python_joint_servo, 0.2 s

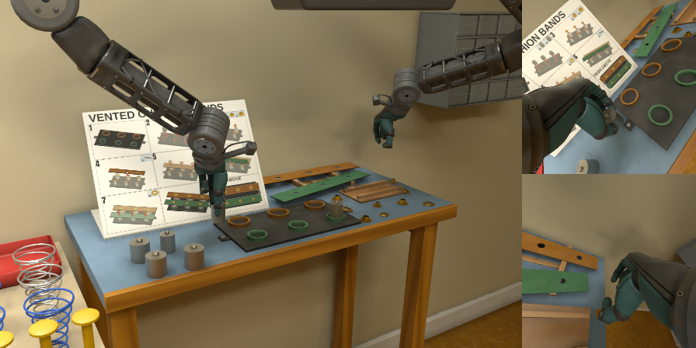R joints -18 56 -31 117 -5 -53 74, 357 -315 111, 0 -1 -100, 98 -21 1, 21, tips 16 22 106, 17 72 107, 6 43 74, -10 40 66. L joints -6 71 -84 123 -47 -53 105, 135 246 80, -1 -1 -100, -98 21 1, 24, tips 15 -27 124, 25 -66 126, 6 -65 125, -10 -42 57. Torso joints 636. Base. Camera -888 511 500, 89 -32 -31, -34 -94 0
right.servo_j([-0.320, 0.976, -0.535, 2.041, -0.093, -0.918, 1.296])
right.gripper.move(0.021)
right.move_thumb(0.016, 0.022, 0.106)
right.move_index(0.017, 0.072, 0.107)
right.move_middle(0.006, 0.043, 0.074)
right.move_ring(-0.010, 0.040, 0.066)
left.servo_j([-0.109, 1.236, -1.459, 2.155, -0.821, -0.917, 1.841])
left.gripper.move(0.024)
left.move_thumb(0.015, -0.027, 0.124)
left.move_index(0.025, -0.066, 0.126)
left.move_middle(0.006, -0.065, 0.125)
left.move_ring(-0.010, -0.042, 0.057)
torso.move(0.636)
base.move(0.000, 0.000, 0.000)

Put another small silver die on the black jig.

right.move_thumb(0.016, 0.022, 0.107)
left.servo_j([-0.121, 1.101, -1.462, 2.163, -0.776, -1.014, 1.719])
left.gripper.move(0.009)
left.move_thumb(0.018, -0.055, 0.114)
left.move_index(0.022, -0.049, 0.120)
left.move_middle(0.006, -0.054, 0.120)
left.move_ring(-0.010, -0.042, 0.056)
